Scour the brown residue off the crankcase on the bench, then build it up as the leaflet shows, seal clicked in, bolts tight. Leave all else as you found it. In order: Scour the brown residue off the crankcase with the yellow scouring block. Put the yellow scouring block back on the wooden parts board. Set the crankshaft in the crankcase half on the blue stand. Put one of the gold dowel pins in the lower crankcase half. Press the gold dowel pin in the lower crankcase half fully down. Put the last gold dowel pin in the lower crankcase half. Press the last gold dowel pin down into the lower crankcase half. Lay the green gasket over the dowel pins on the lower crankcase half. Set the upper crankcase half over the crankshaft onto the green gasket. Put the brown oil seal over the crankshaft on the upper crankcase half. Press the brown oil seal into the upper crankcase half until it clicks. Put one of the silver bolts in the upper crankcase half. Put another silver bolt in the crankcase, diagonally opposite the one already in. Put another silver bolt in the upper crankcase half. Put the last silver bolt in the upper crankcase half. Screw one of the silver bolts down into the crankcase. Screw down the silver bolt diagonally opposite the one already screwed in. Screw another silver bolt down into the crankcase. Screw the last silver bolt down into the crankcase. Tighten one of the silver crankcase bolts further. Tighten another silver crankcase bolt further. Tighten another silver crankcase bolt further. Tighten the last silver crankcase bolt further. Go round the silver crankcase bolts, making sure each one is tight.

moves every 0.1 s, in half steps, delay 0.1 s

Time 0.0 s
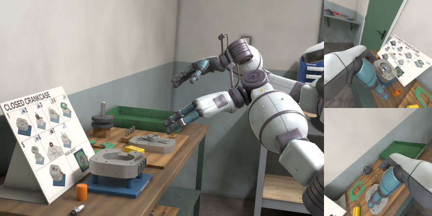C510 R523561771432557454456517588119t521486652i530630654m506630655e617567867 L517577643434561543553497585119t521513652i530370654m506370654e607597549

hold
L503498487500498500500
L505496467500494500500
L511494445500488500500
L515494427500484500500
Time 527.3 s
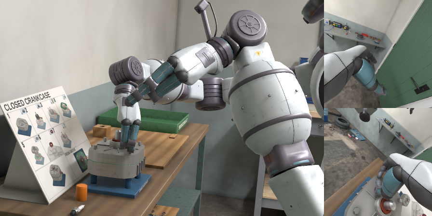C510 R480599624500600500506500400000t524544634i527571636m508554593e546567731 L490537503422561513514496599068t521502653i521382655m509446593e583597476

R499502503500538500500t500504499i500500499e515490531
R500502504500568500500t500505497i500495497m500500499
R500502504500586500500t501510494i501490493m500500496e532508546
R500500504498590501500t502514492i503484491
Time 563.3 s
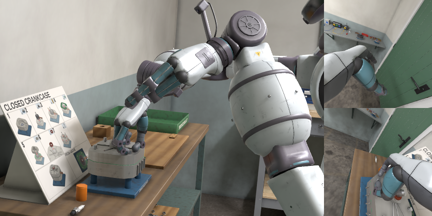C510 R480600624500600501442501419009t524538633i526579635m509554592e550541744 L490537503422561513514496599068t521502653i521382655m509446593e583597476

R496500497497426499500e487556473
R498500497497420499500e481584453
R500500496499422498500t500502500i500498500
R501502497499450498500t500505500i501495501
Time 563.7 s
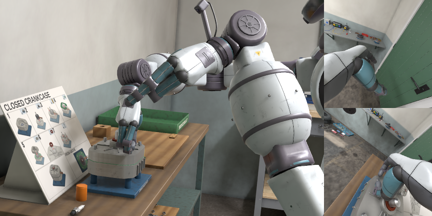C510 R479600624499600500492500400009t524538633i526579635m509554592e548551739 L490537503422561513514496599068t521502653i521382655m509446593e583597476

hold
Ri501495500
Rt499503500i500494500
R499500503500502500500i500494500
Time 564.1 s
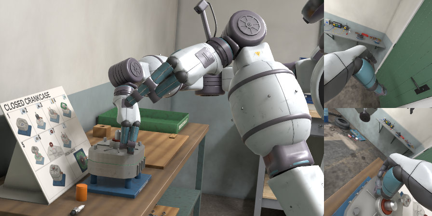C510 R480600624500600500507500400001t525542634i527573636m509554592e545555734 L490537503422561513514496599068t521502653i521382655m509446593e583597476

R498500501500510500500t500503500i501495500
R498500501502536499500t500504499i500499499e510450531
R499500503502562499500t501502498i501496498e517406548
R500500504500576500500t501508495i501491495m500500497e523404549
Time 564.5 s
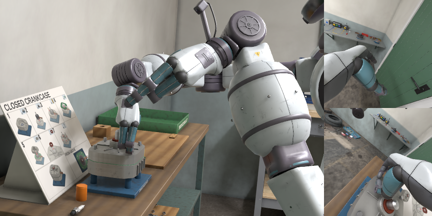C510 R479600624501600501490501400000t524545634i527570636m509555592e546552737 L490537503422561513514496599068t521502653i521382655m509446593e583597476

R502502503498574501500t502512493i503486492m500499496
R504502503498572501500t502513494i503484491
R504504503500570500500t502514493m500500496
R505508504500570500500t501508496m500500496
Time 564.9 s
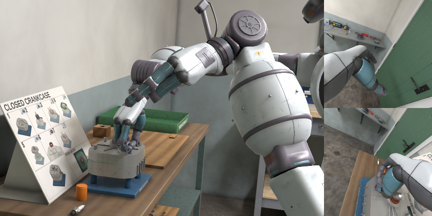C510 R479599624501600500443500418000t525553629i531567634m509554589e549537744 L490537503422561513514496599068t521502653i521382655m509446593e583597476

R505504509501572502500t501507497i499487493m500500496e498482497
R505504509501574502500m500500496e490490487
R505504509501580502500i499487494m500500496e482496476
R504506511500590500500t502507497i501486493m500500496e472504458
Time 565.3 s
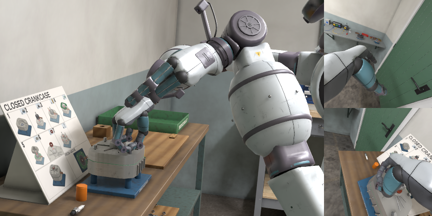C510 R479599623500600500413500450000t524554629i530566634m509554584e548533742 L490537503422561513513496599068t521502653i521382655m509446593e583597476

R505506513502598499500m500500497e463504442
R505506513502586499500m500501497e465504442
R500498504500476500500t503509496e511498519
R497498504t503508497i502491495m500501499
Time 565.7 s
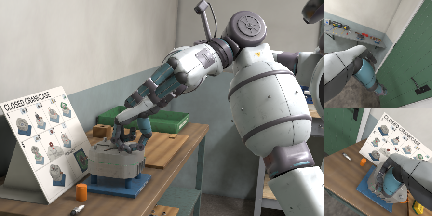C510 R480599623501600499401501512000t523553630i528562634m509555579e542533732 L490537502422561513513496599068t521502653i521382655m509446593e583597475

Rt503506498i501494496m500501501
Rt504502500i501498499m500500502
Rt504501500i501499499m500499504
R499500498t504504499i501497498 Le510490490
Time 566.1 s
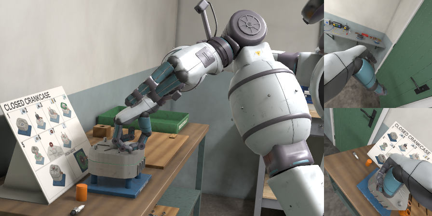C510 R480599623501600499401501485000t521553630i529562634m509555580e544532736 L490537503422561513514496599068t521502653i521382655m509446593e582597476

R501502497t505508497i502492495
Rt505510495i501490493m500501499
Rt505508497i499492495m500501498
Rt504502500i495499499m500500499
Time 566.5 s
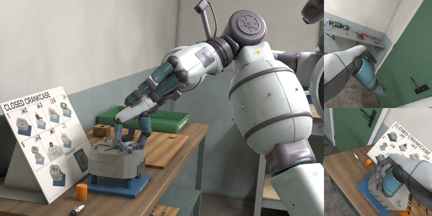C510 R480599623501600499401501485000t521554630i533562634m509555582e545533736 L490537503422561513514496599068t521502653i521382655m509446593e584595474

Rt505501501m500499502
Rm500499503
Rt506505497i501494496
R500500500m500501500
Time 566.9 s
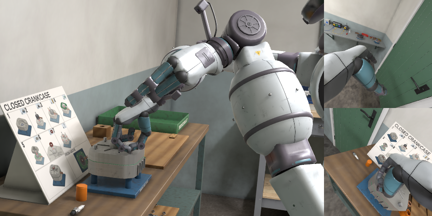C510 R480599623501600499401501485000t519553631i529564635m509554584e544532736 L490537503422561513514496599068t521502653i521382655m509446593e584595474

hold
Rt505508495i501492494m500501498
Rm500500498
Rt504506496i500494495
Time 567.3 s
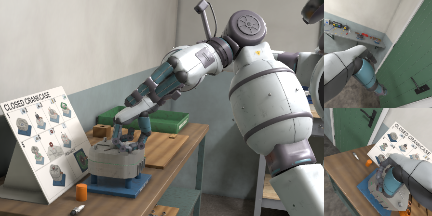C510 R480599623501600499401501485000t520553630i533562633m509555583e544533736 L490537503422561513514496599068t521502653i521382655m509446593e584596474

Rt503497499i497502499m500499502
Rt501485503i495514502m500500507
Rt500479504i495521503m499500508
Rt501483503i497518503m499501508
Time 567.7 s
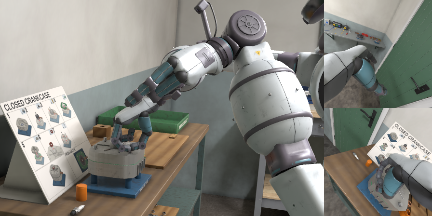C510 R480599623501600499401501485000t522546631i531569634m509555586e544533736 L490537503422561513514496599068t521502653i521382655m509446593e584595474

Rm500500505
Rt502498500i499502500
R499500503t501501500i498499500
R498500505t501502500
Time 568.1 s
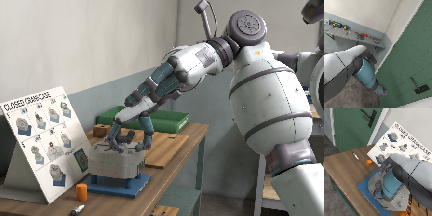C510 R480599623501600499401501485015t523534633i528583636m509555592e544533736 L490537503422561513514496599068t521502653i521382655m509446593e584595474

hold
Ri500499500
Ri500499500
Rt501501500
Rt500499500
R500484500t501499500i499499499
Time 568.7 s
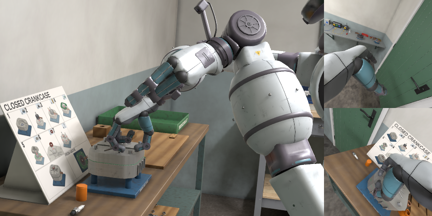C510 R480599623501600499401501485012t524536633i527581636m509555593e545533737 L490537503422561513514496599068t521502653i521382655m509446593e584595474

R500460500t501504499i500495498m500500499
R497438506500498500500t500501501i499499500m500500501e507464508
R490428515500494500500t500503499i500497499m500500499e511456512
R486440519500484500500t500498501i500501501m500500501
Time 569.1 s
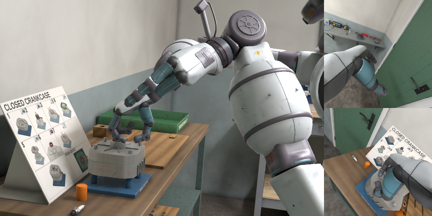C510 R479590624501600499401501484009t524537633i526578635m509555593e545529737 L490537503422561513514496599068t521502653i521382655m509446593e584596474

R487466521500472500500t500499500i500501500
R487490521500462500500t500500501
R483494523499460503500t500501500
R481496524498460501500
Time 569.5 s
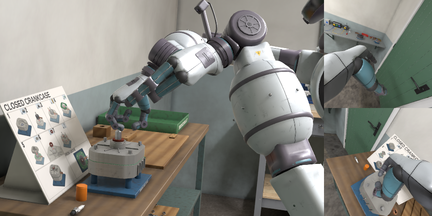C510 R476583628500600500407500464010t524537633i526579635m509555593e549525742 L490537503422561513514496599068t521502653i521382655m509446593e584596474

R481498527500460500500e520506528
R479500528500460500500
R479498528500460500500
R480502530500460500500
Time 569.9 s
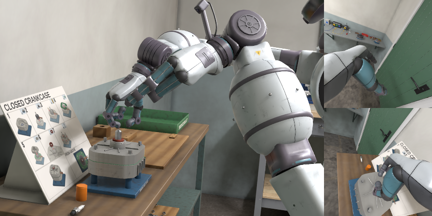C510 R473583634500600500421500439009t524537633i526579635m509555593e552527747 L490537503422561513514496599068t521502653i521382655m509446593e584595474

R478500531498460501500
R480502530498458501500
R479500528500458500500
R479500528500460500500e494520494
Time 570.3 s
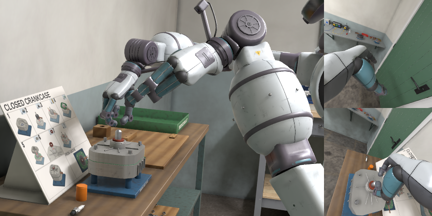C510 R468583640500600499441499419009t524537633i526579635m509555593e554532749 L490537503422561513514496599068t521502653i521382655m509446593e584596474

R479500528500460500500
R480500530500460500500
R480500530500460500500
R479500528501460502500
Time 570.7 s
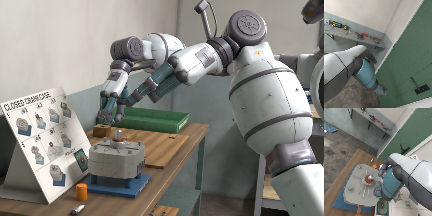C510 R464583645500600499466499406009t524537633i526579635m509555593e552537748 L490537503422561513514496599068t521502653i521382655m509446593e584595474

R481504524503458501500
R484504520502460499500e477508467
R486506519502462499500e477504467
R488506516500466500500e478504469
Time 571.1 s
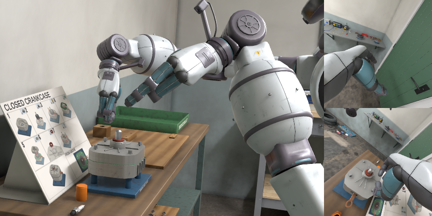C510 R461584650500600499494499400009t524537633i526579635m509555593e549541742 L490537503422561513514496599068t521502653i521382655m509446593e584595474

R491508512502470499500
R491518512502482499500
R488532516
R490542515
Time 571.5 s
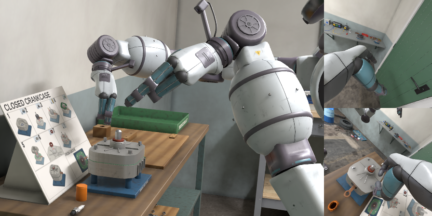C510 R459586653500600499511499401009t524537633i526579635m509555593e545543737 L490537503422561513514496599068t521502653i521382655m509446593e584595474

R493540508
R497528504
R500512500
hold
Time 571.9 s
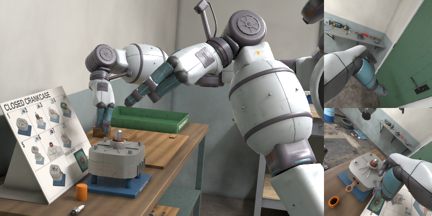C510 R457593655500600500511500401009t524537633i526579635m509555593e545547737 L490537503422561513514496599068t521502653i521382655m509446593e584595474

hold
hold
R500502500
R498506501
R498510501
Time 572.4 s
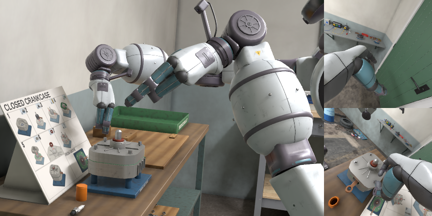C510 R458593655500600500511500401009t524537633i526579635m509555593e545547737 L490537503422561513514496599068t521502653i521382655m509446593e584595474

R498512501
R500512500e501500502
R500512500e501498502
R498512501
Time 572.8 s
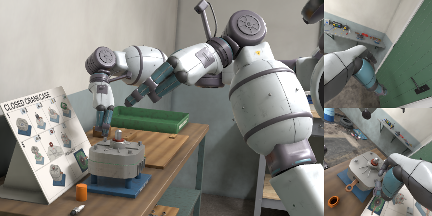C510 R457595655500600500511500401009t524537633i526579635m509555593e545548736 L490537503422561513514496599068t521502653i521382655m509446593e584596474

R498512501
R500514500
R502512499
R500512500
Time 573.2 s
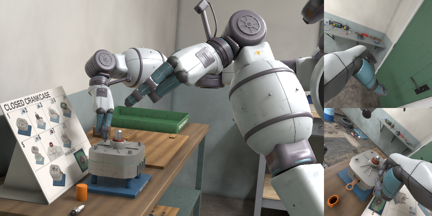C510 R457598655500600500511500401009t524537633i526579635m509555593e545548736 L490537503422561513514496599068t521502653i521382655m509446593e584595474

R501512502
R500512500
R500512500
R500512500
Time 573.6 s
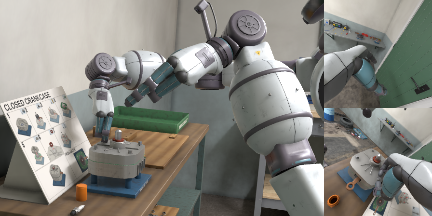C510 R457600655500600500511500401009t524537633i526579635m509555593e545550736 L490537503422561513514496599068t521502653i521382655m509446593e584595474

R500500500i500500501
hold
hold
hold
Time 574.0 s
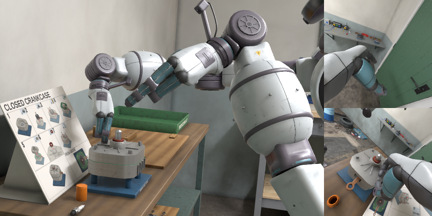C510 R457601655500600500511500401009t524537633i526579635m509555593e545550736 L490537503422561513514496599068t521502653i521382655m509446593e584596474

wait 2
R500498500500498500500
R501494497
R501490497
R499490498t500501500i500498500
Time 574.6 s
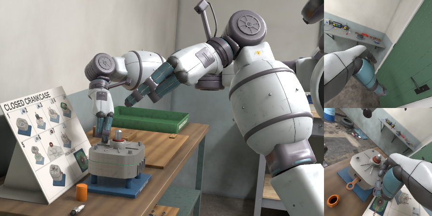C510 R457600655500600500512500401009t524537633i526579635m509555593e545550736 L490537503422561513514496599068t521502653i521382655m509446593e584596474

R500494500t500505500i500495500
R500498500i500495500
R500500500500502500500i501495500
Rt500502500i501495500
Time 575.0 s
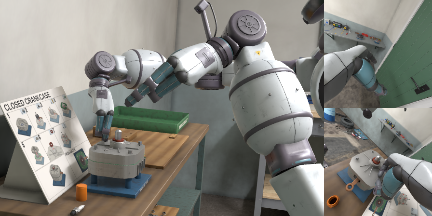C510 R457599655500600500512500401004t524541633i526575636m509555593e545550736 L490537503422561513514496599068t521502653i521382655m509446593e584595474

R500500500500502500500t500502500i501495500
R500500500500508500500t500503500i500495500
R499500503500538500500t500504500i500499500e523492537
R500500504500572500500t500502499i500497499m500500499e541470566
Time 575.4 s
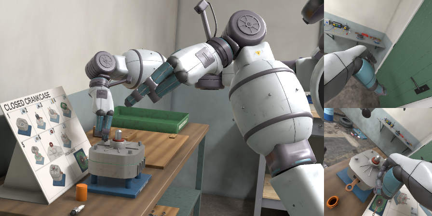C510 R457599654500600500509500400000t524543633i527570636m509555593e546550737 L490537503422561513514496599068t521502653i521382655m509446593e584595474

R501500506500586500500t501507496i502493495m500500496
R502500503498580501500t502512493i503487492e542460559
R503504501498574501500t502513493i503486491m500500496
R503502501499572503500t503514494i502485492m500500496
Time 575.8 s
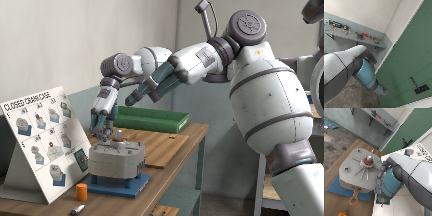C510 R457599655500600501459501409000t524544632i528570635m509555590e553543748 L490537503421561513514496599068t521502653i521382655m509446593e584596474

R504502500499572503500m500500496
R504504500498570501500m500500496e512494514
R503504498498570501500t505514493m500500496e505536504
R503506498500576500500e498574492
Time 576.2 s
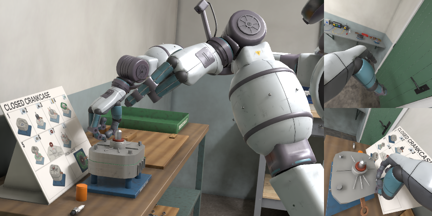C510 R457598656500600500420500440000t521545633i531568636m509555585e557536753 L490537503422561513514496599068t521502653i521382655m509446593e584596474

R503504498500586500500m500500496e487598473
R503504498500596500500e475598452
R503506496502606499500
R503504496503598501500t506514493m500501498
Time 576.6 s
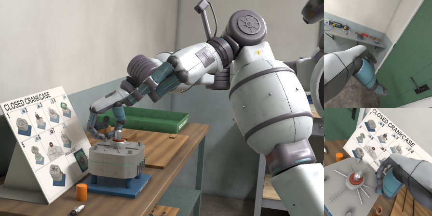C510 R458598657500600499400500494000t521545633i531568636m509555581e555553749 L490537503422561513514496599068t521502653i521382655m509446593e584595474

R500504496503562501500
hold
hold
Rt507514493
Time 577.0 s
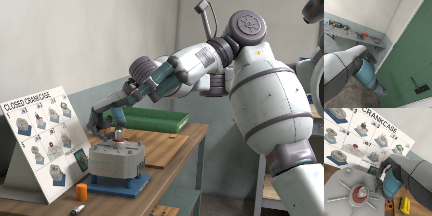C510 R459598657499600499408500539000t521545633i531568636m509556579e550557741 L490537503422561513514496599068t521502653i521382655m509446593e584595474

Rt507513494
R498504497t503506497i499494496
R498504497502502499500t500499500i500501500
R499504498
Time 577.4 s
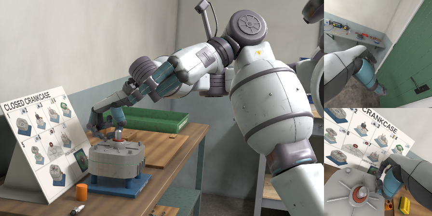C510 R459598657499600499408499539000t521545633i531568636m509556579e550557741 L490537503422561513514496599068t521502653i521382655m509446593e584595474

Rt500499500
R499504498500502500500t500499500i500502500
Rt500498500i500503500
R500502500500474500500t501494500i500508500m500499502
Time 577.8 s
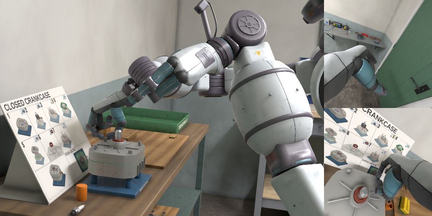C510 R458599656499600500408499540000t521543632i531569636m509556579e549557740 L490537503422561513514496599068t521502653i521382655m509446593e584595474

R498500501502434499500t503491501i498509500m500499507e531492547
R499500503500408500500t503493501i497507500m500498509
R498498501498402501500t502498501m500499509e541492553
R498498501498406501500t501502500i498501500m500500507e533480543
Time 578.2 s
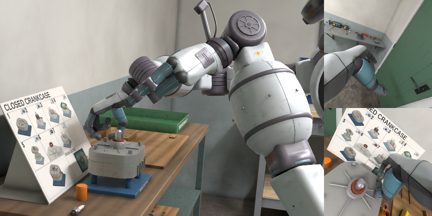C510 R458599656500600501400500505010t523535633i529578635m509554585e554556747 L490537503422561513514496599068t521502653i521382655m509446593e584596474

R497496499498414501500i498500500
R497500499497418499500m500501503
R496502497497420499500e499504498
R496500500497422499500
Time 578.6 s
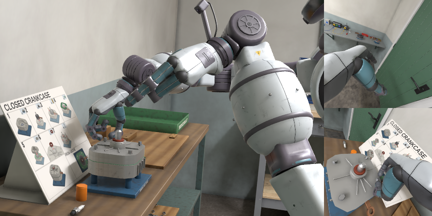C510 R458599656500600501416500446009t524537633i526579635m509554592e558554752 L490537503422561513514496599068t521502653i521382655m509446593e584596474

R497498499497422499500
R501500497499418498500
R500500496499414498500
R500500496499408498500e450506431
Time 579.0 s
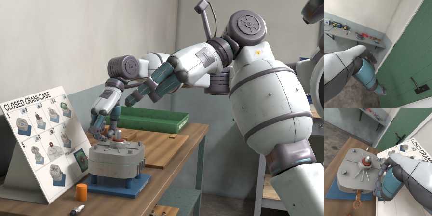C510 R458599656499600500450500413009t524537633i526579635m509555593e555556748 L490537503422561513514496599068t521502653i521382655m509446593e584595474

R498502497500412500500t500501500i500498500
R498498497500442500500t500504500i500495500
hold
R503500501501498497500t500504500i501495500
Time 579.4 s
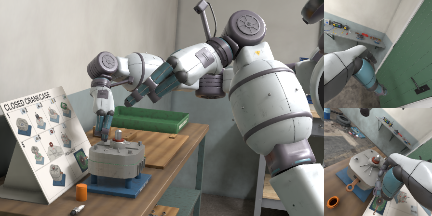C510 R457599655499600499510499401007t524538633i526577636m509555593e546557736 L490537503422561513513496599068t521502653i521382655m509446593e584595474

Rt500503500i501495500
R501502502502502499500t500503500i501495500
R498500501500510500500t500503500i500495500
R498500501500542500500t500504500i500500499e525490541
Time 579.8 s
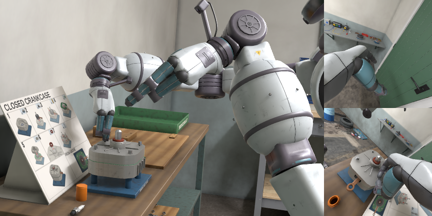C510 R458599655500600500511500401000t524543633i527571636m509555593e546557735 L490537503422561513514496599068t521502653i521382655m509446593e584595474

R500502504500574500500t500499500i500499500e543480570
R501500506500588500500t501505497i501494497m500499498
R502500503498586501500t501510495i502488494m500499496
R501500502498582501500t502514493i503484491
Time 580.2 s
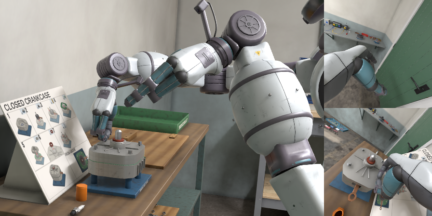C510 R458599655500600501470501405000t524544633i527571636m509555592e552554745 L490537503422561513514496599068t521502653i521382655m509446593e584596474

R501502502498580501500m500500496e529494536
R503502501499578503500i503484491m500500496e521528518
R503502501499578503500m500500496e513566499
R503502501499582503500m500500496e504566486
